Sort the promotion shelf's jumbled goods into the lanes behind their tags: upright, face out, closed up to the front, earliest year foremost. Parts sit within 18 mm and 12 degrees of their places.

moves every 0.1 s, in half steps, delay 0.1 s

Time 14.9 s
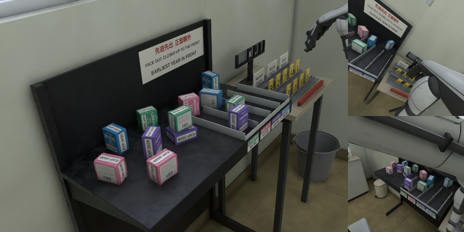C529 R643615567500600499434500575136t521485675i530648677m506649678r482650673l460647646e679528446

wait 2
Ri501500500m501500500r500485502l500497502
Ri503500500m502500500r501441491l502469509
Rm503500500r502417458l509424494
Ri502501500r503433425l510416454
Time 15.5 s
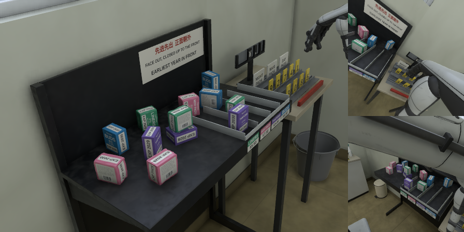C529 R643615567500600499434500575136t521485675i533648677m508649678r483585659l464605654e679528446

Rr502472437l506449436
Rr501496469l501488453
Rr501500493l500501483
Rr501500497l500502494
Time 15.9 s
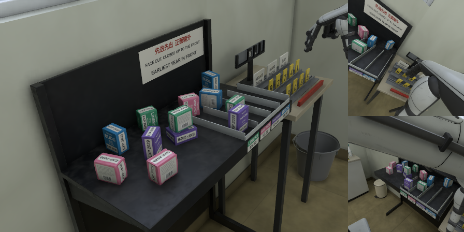C529 R643615567500600499434500575136t521484675i533648677m509649678r486557596l469554589e679528446

Rr500500498l501501496 B503502500
Rl501500497 B511509500
Rl501500498 B523518500
B534526500
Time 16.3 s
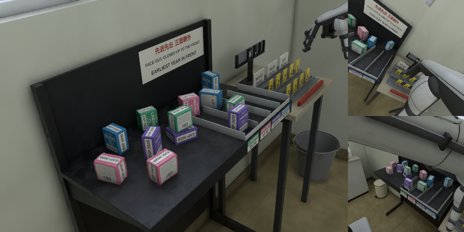C529 R638615568499600499434500575136t521484675i533648677m509649678r486557594l470555586e673528447

B541532500
B546536500
R497500499 B548537500
B548537501
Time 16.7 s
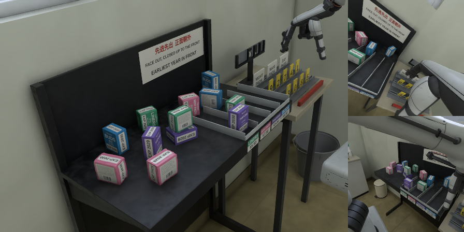C529 R613615573499600499434500575136t521484675i533648677m509649678r486557594l470555585e649528452

B544534501
B537529500
B528522500
B519514500
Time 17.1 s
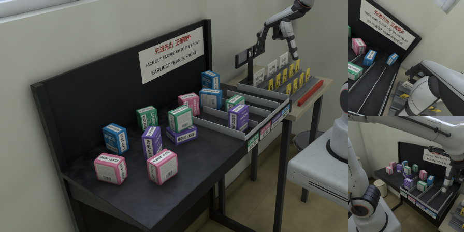C529 R592615577500600499434501575136t521484675i533648677m509649678r486557594l470555585e629528456

B508506500
hold
hold
hold
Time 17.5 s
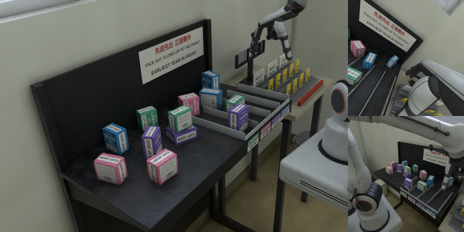C529 R590615577500600499434500575136t521484675i533648677m509649678r486557594l470555585e626528456

hold
hold
hold
hold
R500508500e500510500
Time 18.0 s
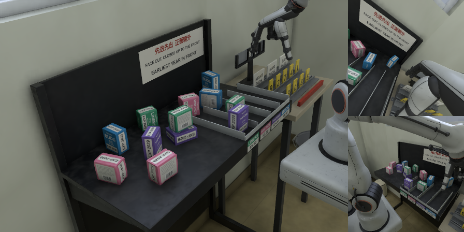C529 R590615577500600499434500575136t521484675i533648677m509649678r486557594l470555585e626528456

R500524500e500524500
R500540500e500538500
R502550499e500542500
R502550499e500542500
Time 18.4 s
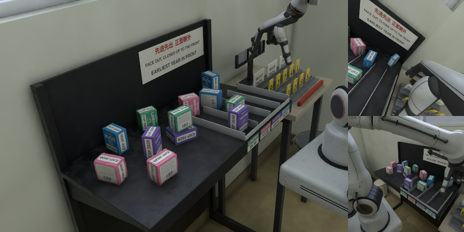C529 R590623577500600499434500575136t521484675i533648677m509649678r486557594l470555585e626535457

R500544500e500542500
R500542500e500542500
R500540500e500542500
R502532499e501542497
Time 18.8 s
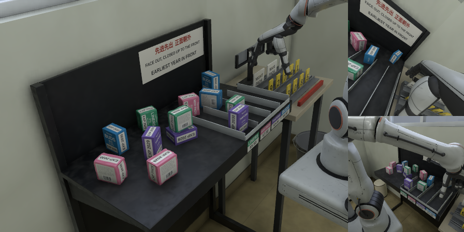C529 R590633577500600499434500575136t521484675i533648677m509649678r486557594l470555585e626544457

R502516499e500532496
hold
hold
hold
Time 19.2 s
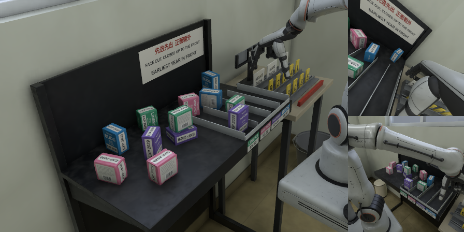C529 R590635577500600499434500575136t521484675i533648677m509649678r486557594l470555585e626548456

hold
R482494499491514500500t500501500i501499500m500499500
R463488501479528498500t500506502i501493501m500493500
R447492504471538500500t500511501i500489500m500488500
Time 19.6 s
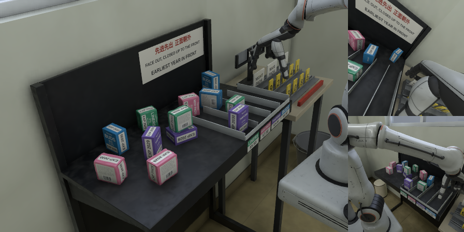C529 R586634577500600492442507581136t521486676i534641679m509647678r486557594l470555585e627548458

R440498508468546502500t500515501m500488500
R437500511472550502500t500511500i500497498m500488500
R436500514477554502500t500510500i500494499m500488500
R436500518482558499500t500511500i500489500m500488500
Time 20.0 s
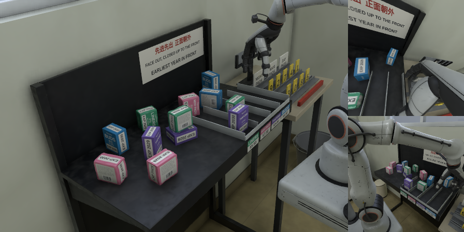C529 R573634578492596472475526593107t521502677i533633678m509630678r486557594l470555585e624547470

R436500525488560497500t500511500i500489500m500488500
R435500530495562498500t500510500i500488500m500488500
R433500535500564500500t500510500i500489500m500495500
R432498538507566501500i500496500m500495500
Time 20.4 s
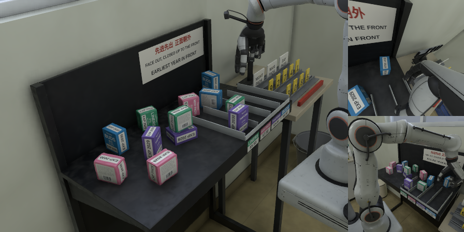C529 R558634584481594472520531593078t522516677i533617678m509616678r486557594l470555585e618549480

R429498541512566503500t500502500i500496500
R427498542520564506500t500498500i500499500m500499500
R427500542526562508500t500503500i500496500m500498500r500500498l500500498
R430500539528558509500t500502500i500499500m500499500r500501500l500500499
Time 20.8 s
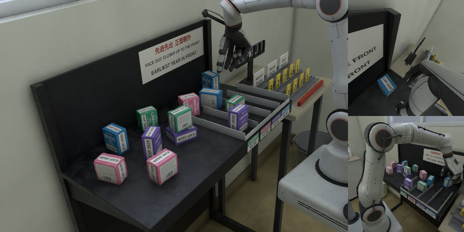C529 R542634595470595498561521576073t522519677i533613678m509613678r486557593l470555584e608552488

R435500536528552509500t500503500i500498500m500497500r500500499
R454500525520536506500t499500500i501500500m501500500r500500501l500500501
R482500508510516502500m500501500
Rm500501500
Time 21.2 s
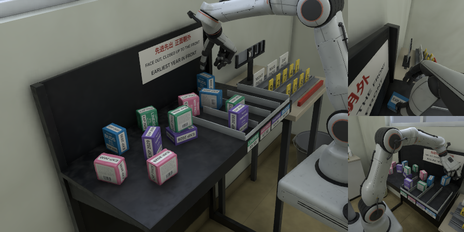C529 R532634602470593520579513559070t521521677i534612678m509612678r486557594l469555585e600555493

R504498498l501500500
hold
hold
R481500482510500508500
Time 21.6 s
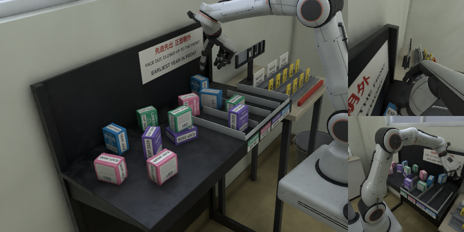C529 R532634602469593520579514559070t521521677i534612678m509612678r486557594l470555585e600555493

R460500465521500517500
R449504451529502520500
R453516451529502520500
R467544462521500517500i499500500
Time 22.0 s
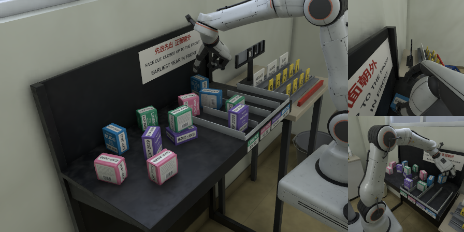C529 R521635594458583537578512561070t521521677i534612678m509612678r486557594l470555585e603552485

R484564479511500510500
R494558492
R501538497
R504518498t501500500
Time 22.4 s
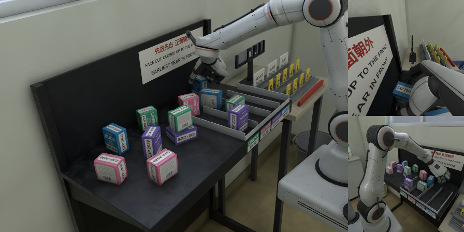C529 R519647592454579542578512562070t521521677i533612678m509612678r486557594l470555585e600553485

hold
hold
hold
hold
R504496498
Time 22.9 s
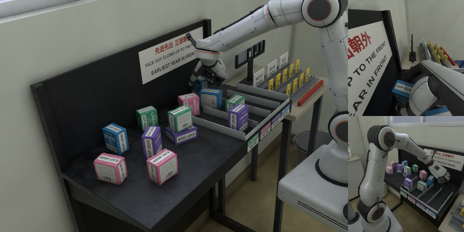C529 R519647591454579541578513562070t522521677i533612678m509612678r486557594l470555585e600553485

hold
R504496498
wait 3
Rt500506500i500494500m500494500
Rt500511500i500489500m500489500
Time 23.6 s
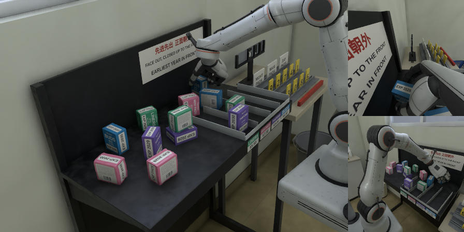C529 R519647591454579541578513562070t522521677i533612678m509612678r486557594l470555585e601553485

Rt500512500i500488500m500488500
Rt500511500i500494500m500494500
Rt500503499m500498499r500500499l500500499
Ri500497500m500498500r500500501l501500500
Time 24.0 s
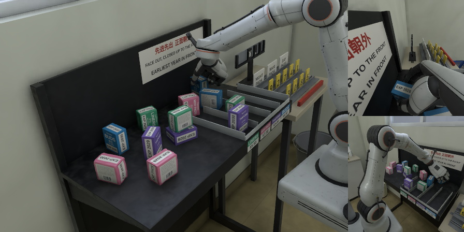C529 R519647591454579541578513562045t522534677i533600678m509600678r486557594l470555585e601553485

Rt499500500i500499500m500499500r500500501
Rt500504500i500498500m500498500r500500499l500500499
Rt500509499i500497499m500497499r500500496l500500497
Rt501511498i500494499m500495499r500500496l501500496
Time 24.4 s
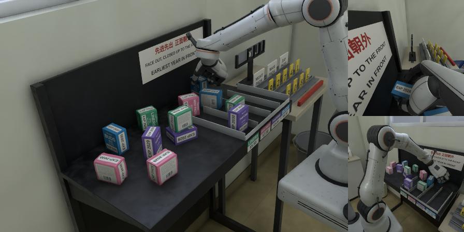C529 R519647591454579541578513562042t521535677i533599678m509599678r486557593l470555584e601553485

R508478498501498502500r500500496l501501496
R517440494501492502500t501508498m500496499r500500496l501501496
R538424487500478500500i499495499m500496499r500500496l501501497
R564442477501460497500r500501496l500501497
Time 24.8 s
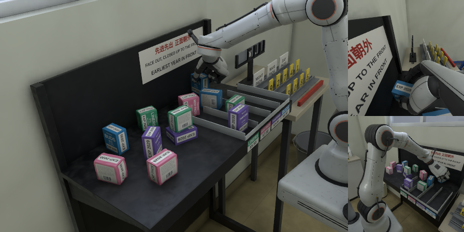C529 R521639590452578539574513566035t522540676i534596678m509597678r486557587l470556578e608550480

R580464472500450500500t500505499r500501496l500501497
R576478474500452500500i500497499r500501496l500501497
R565490479500458500500t500504499m500497499r499501496l500501497
R553498482500466500500t500503500r499501497
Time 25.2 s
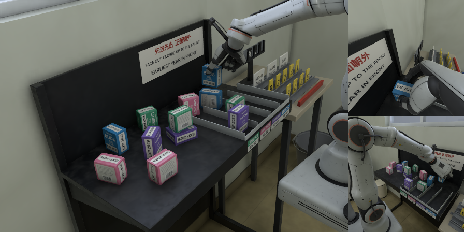C529 R535633584442579521548513587034t522541675i533596678m509596678r486558582l470558575e626547466

R544498485502472499500r499502498l500501499
R538500487501476497500r500502499
R534500489499478498500t500504500i500498500m500498500r500502500
R531498490500480500500t500503500r500501501l501499501
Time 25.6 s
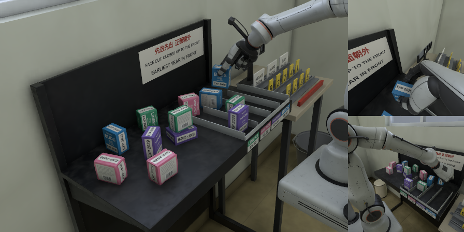C529 R544633580439579509529512595035t521539676i533595678m509596678r486560580l469559573e630548459

R531500490500482500500t500502500r500500503l501499503
R531500490499480498500r500499504l501498504
R532500488499478498500t500502500r500499505l501499504
R534500487500478500500t500501500i500499500m500498500r500499505l501499504
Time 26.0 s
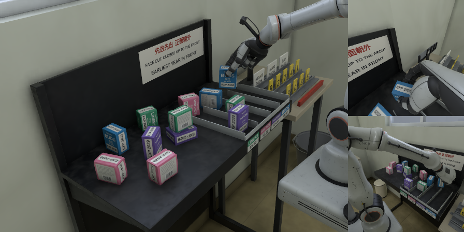C529 R551633578438579499514512598036t521539677i533596678m509597678r486559584l470557577e630548456

R538500487500474500500r500499504l501499504
R544500485500470500500r500499503
R550500484500464500500i500498500r500499503l500500502
R554500480499460498500
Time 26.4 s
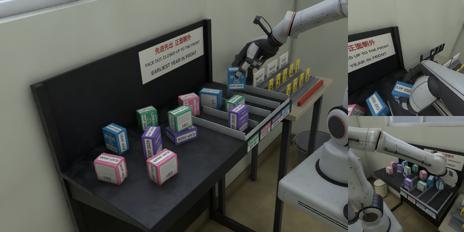C529 R559633574439578487494512599037t521538677i534596678m509597679r486558589l470556581e628548455

R563500478499454498500l500500501
R572500474500446500500r500500501
R581502470500440500500l501499501
R589504464499432498500
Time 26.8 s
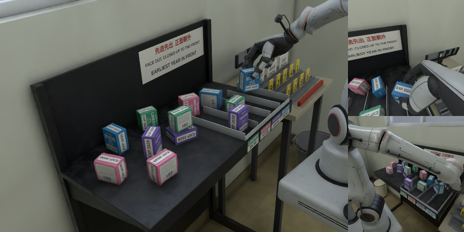C529 R573633568447579468460510591037t521538677i534595678m509596679r486557591l470556582e625547464

R591508463497432497500
R584522466495436498500
R565526473495450498500
R533518485496472500500
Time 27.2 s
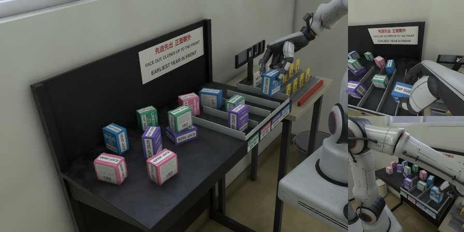C529 R592635560467579449424510564037t521538677i534595678m509596679r486557592l470555583e627548480

hold
R501502497r500500501
R499500498498498496500
hold
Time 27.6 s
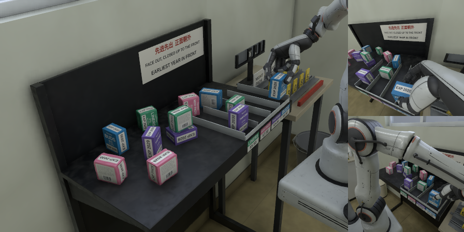C529 R595637559471579446419510558037t521538677i534595678m509596679r486557592l470555583e628549482

hold
hold
hold
R499500498
R498502496
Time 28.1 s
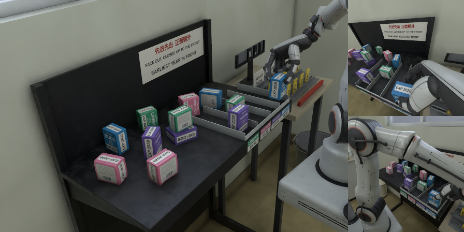C529 R595637558472579445419512558037t521538677i534595678m509596679r486557592l470555583e628549483

hold
hold
hold
R504522505499508498500
R508546507497516497500
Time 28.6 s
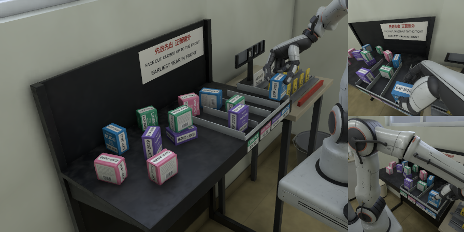C529 R595637558472579445419512558037t521538677i534595678m509596679r486557592l470555583e628549483

R506546504497512499500
R504532498
R502514499
hold
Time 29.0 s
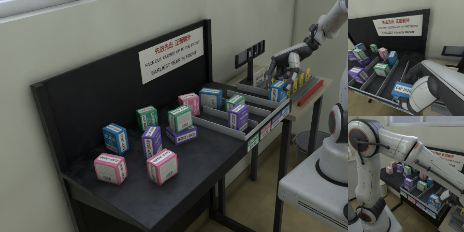C529 R596646559469578446424513563037t521538677i534595678m509596679r486557593l470555583e628549485

hold
R499498498
hold
Rt500499500i500502500m500501500l500500501
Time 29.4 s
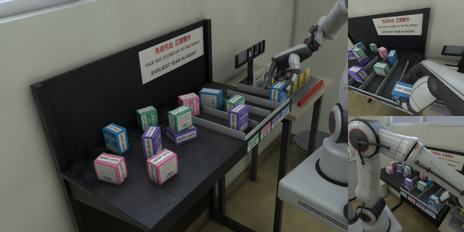C529 R596646559469578446424513563037t521538677i534595678m509596679r486557593l470555583e628549485

Rt500493500i500508500m500507500r500500501
Rt500489499i500512499m500510499l500500501
Rt500490499m500509499l500500501
Rt500494500i500505500
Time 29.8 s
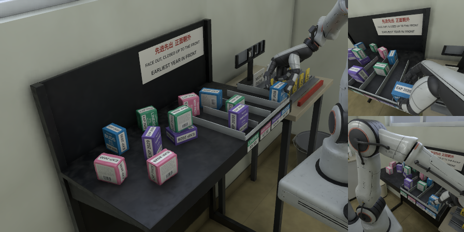C529 R596646559469578446424513563054t521529677i534605678m509605678r486557593l470555584e628549485

hold
hold
R499492498
R495456494504500498500
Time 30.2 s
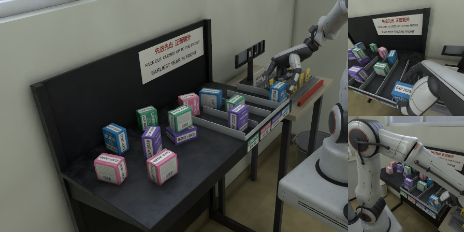C529 R596646559469578446424513563061t521525677i534608678m509608678r486557593l470555585e628549484

R485418487506500495500
R453406475513498485500
R418420465520498477500
R400450460526496475500
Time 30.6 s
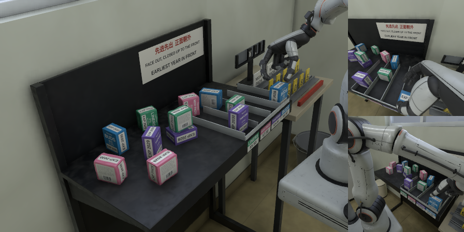C529 R587629555478586454425515564061t521525677i534608678m509608678r486557593l470555585e625547466

R402478459527496477500
R408494458528498479500
R417496454526498479500
R429498451524498480500
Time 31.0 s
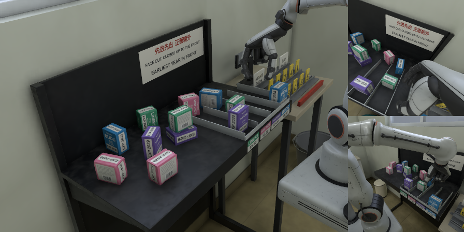C529 R568627547496596471426517565061t521525677i534608678m509608678r486557593l470555585e631549450

R435500448524498480500
R443498442523496483500
R452498438521496484500
R458500436521496484500
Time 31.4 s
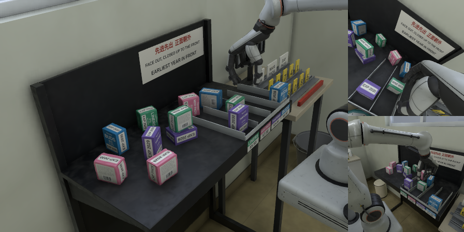C529 R557627535512599488427517566061t521525677i534608678m509608678r486557593l470555585e643552445

R463502433521498484500
R467500432519498485500
R468502431519496485500
R469512433519496483500
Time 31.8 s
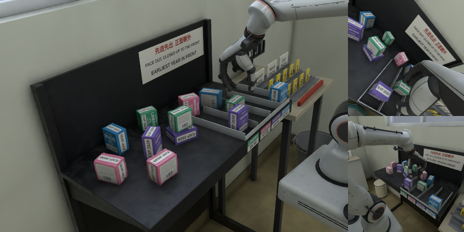C529 R550627522524597505428515568061t521525677i534608678m509608678r486557593l470555585e653553452

R469522433519496483500
R474522444516498486500
R486514469507498492500
R497504493
